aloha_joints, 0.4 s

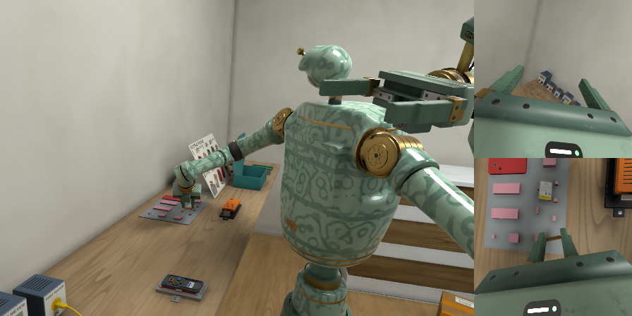R joints 32 57 -45 101 92 -139 13, 369 -464 72, -18 -49 -85, -94 34 0, 29. L joints 9 65 57 127 -132 86 0, 394 482 594, 100 -3 -7, -2 -99 16, 110. Torso joints 393. Base. Camera 666 784 608, -37 -90 -24, -93 36 6
[0.157, 1.142, 1.003, 2.212, -2.297, 1.495, -0.009, 1.00, 0.554, 0.995, -0.785, 1.755, 1.614, -2.430, 0.234, 0.27, 0.393, 0.000, 0.000, 0.000]

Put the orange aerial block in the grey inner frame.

[0.158, 1.143, 1.003, 2.210, -2.296, 1.495, -0.009, 1.00, 0.675, 0.818, -0.948, 1.828, 1.610, -2.576, 0.266, 0.24, 0.393, 0.000, 0.000, 0.000]
